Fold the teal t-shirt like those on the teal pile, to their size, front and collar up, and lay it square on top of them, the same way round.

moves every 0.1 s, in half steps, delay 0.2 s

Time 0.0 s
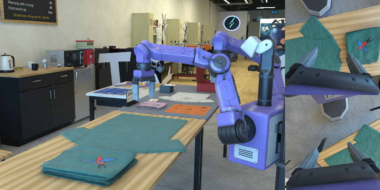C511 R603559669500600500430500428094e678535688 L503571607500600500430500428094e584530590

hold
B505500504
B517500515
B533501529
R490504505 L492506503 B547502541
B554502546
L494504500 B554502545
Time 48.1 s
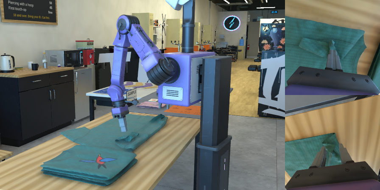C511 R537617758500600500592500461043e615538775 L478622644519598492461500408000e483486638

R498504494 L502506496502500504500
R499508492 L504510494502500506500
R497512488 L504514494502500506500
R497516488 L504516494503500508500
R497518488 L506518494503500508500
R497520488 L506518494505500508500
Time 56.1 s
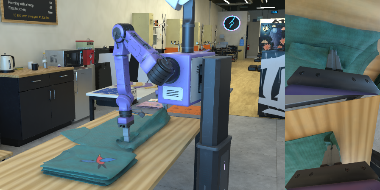C511 R540617754517598493591482462004e607533778 L481635644504600498461500408000e477496643

R535490486493500484500
R533494484493500484500
R533498484493500484500
R533502484493500486500
R533504484495500486500
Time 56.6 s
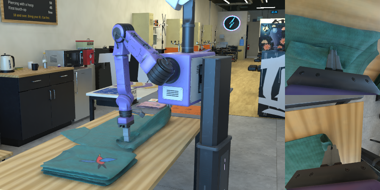C511 R546614752528595488588470463004e607533778 L481635644504600498461500408000e477496643

R531506484495500488500
R529510484497498490500
R527512484497500490500
R523512485497500492500
R519510487
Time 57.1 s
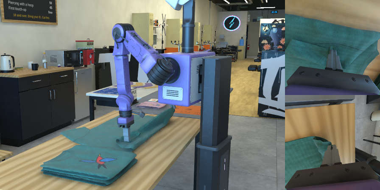C511 R553615748536592485585461465004e608533778 L481635644504600498461500408000e477496643

R513506491498500496500
hold
hold
hold
hold
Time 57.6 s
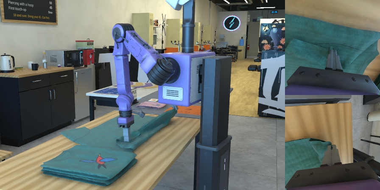C511 R556617746539591484584458465004e608534778 L481635644504600498461500408000e477496643

R506508498500500502500
R512516497502500504500
R516524493504500506500
R519528491503500508500
R516530493503500508500
R516530493503500508500
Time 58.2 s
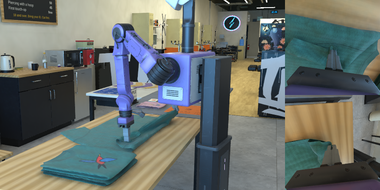C511 R558619746537592485584460465004e610535777 L481635644504600498461500408000e477496643

R512528495503500508500
R508522497
R502508500
R496494504498500498500
R489482509496500494500
